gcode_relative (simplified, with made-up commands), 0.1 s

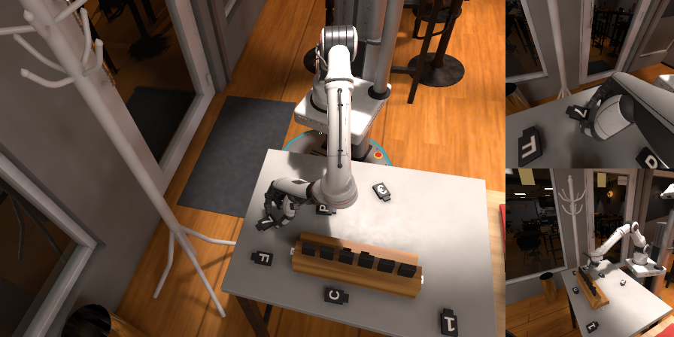R 672 110 871, 41 -23 -88, -47 -88 1, 17, tips 22 40 176, 22 94 177, 9 62 103, -14 57 92, -30 56 83. Base. Camera 1116 496 1900, -44 -42 -79, -56 82 -13

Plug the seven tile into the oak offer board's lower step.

G91 G1 X0.0 Y0.0 Z0.0 A0.0 B0.0 C0.0 S0.0
M100 (thumb) 0.5 4.7 -1.6
M100 (index) 0.5 -5.2 -1.0
M100 (middle) 0.1 0.7 -1.9
M100 (ring) 0.0 0.0 -1.5
M100 (little) -0.2 1.0 -1.3
